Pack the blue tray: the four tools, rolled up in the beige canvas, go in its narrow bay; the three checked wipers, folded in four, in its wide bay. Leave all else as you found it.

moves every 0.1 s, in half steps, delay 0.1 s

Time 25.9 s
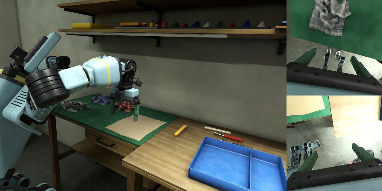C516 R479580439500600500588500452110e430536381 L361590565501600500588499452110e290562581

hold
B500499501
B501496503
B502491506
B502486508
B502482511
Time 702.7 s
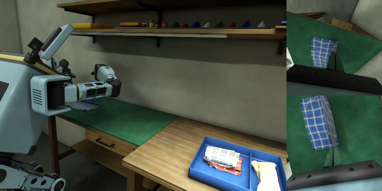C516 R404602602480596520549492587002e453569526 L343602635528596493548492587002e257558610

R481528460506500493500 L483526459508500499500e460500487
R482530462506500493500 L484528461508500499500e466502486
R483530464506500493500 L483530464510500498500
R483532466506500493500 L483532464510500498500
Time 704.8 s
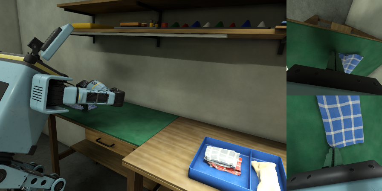C516 R392627578496593536546469583017e459581517 L332627611533593517546469583012e237567601

R490496482500502500503 L489498485
R490496482 L489496485
R493494483500500500505 L491492484498500501504
R495480489494500500500 L495478489493500505500
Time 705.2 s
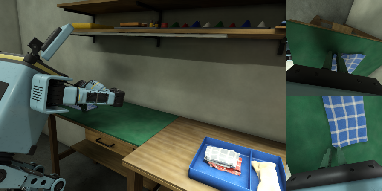C516 R390626574497593536547469583020e459581517 L329626607533593516546469583016e235567599

R497466497486502504503e498472512 L498466496489500511505
R496460502481504506500 L504460500488506514500
R498464501481504506500 L511462500489514515500e535472522
R498476501487508505500 L513474499495524513500
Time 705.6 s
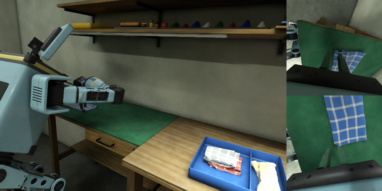C516 R389619573495596526549479585023e458576520 L330619606526596509550479584023e240562602

R501490502493512503500 L513486501499532509500
R501496502496512502500 L512492502502534506500
R500498500496512502503 L512496502502536506500
R500498500496512502500 L514498503502536506500
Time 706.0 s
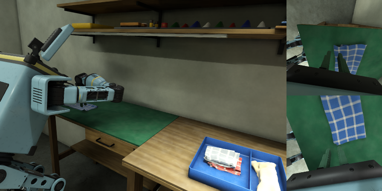C516 R389616573494598521556485581023e457575521 L332615606520598503570484569023e245561605

R501498502496512502500 L516498502502536506503
R501498502496512502500 L514498503504536505500
R501500502496512502500 L514498503504536505500e524492510
R501500502495512504500 L516498502502536506500e526492511
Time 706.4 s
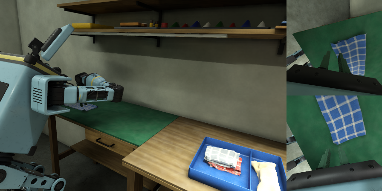C516 R389616573495598519564489576026e456575522 L336615607516599500587485546026e250560607

R500500500495514504500 L516500502502536506500e524492510
R500500500496514502500 L514500503502536506500
R501500502498512501500 L514498503504536505500
R501502502496512502500 L514498503502536506500
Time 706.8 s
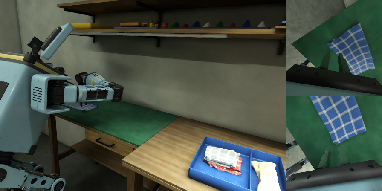C516 R389616573495599516571492570026e456575522 L339615607512599498597489520026e256559609

R501500502496512502503 L515498505502536506503
R501500502496512502500 L514498503504536505500
R499500503496512502500 L514498503504536505500
R498500501496512502500 L514498503502536506500
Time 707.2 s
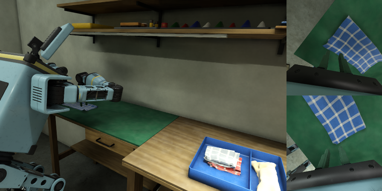C516 R389616574495599514578495563029e455575523 L342614608507600498599493492029e262558611

R500500500496512502500 L514498503502536506500
R501500502497512503500 L515498505504536505500e528488505
R501500502497512503500e499498503 L517498504504536505500
R501498502496512502500 L516498502502536506500
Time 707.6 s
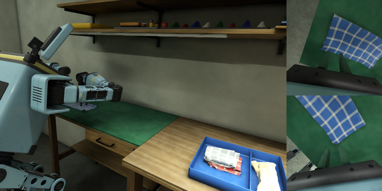C516 R389616574494599512583498555029e455576524 L346614609502600499593497464029e268557612

R501498502496514502500 L517498504502536504500
R500504500498514501500 L519502503503536501500
R499500503499512498500 L521498504502536499500
R499500503497512499500 L520498502499536498500
